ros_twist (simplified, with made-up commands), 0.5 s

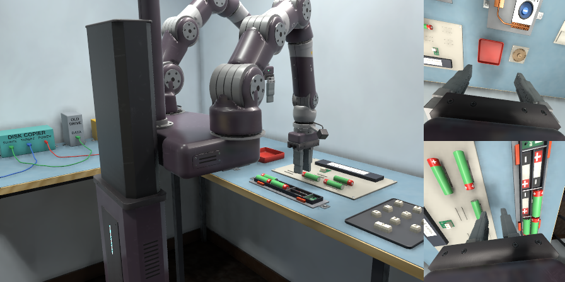R 410 -76 47, 0 0 -100, -100 -2 0, 29. L 503 235 236, 0 0 -100, 0 100 0, 94. Base. Camera -461 -868 431, 54 81 -24, 83 -56 -3

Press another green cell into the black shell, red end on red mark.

right_twist: {linear: {x: 0.073, y: 0.000, z: -0.011}, angular: {x: 0.00, y: 0.00, z: 0.00}}
right_gripper: {position: 0.029}
left_twist: {linear: {x: 0.000, y: 0.000, z: 0.000}, angular: {x: 0.00, y: 0.00, z: 0.00}}
left_gripper: {position: 0.094}
cmd_vel: {linear: {x: 0.000, y: 0.000}, angular: {z: 0.000}}
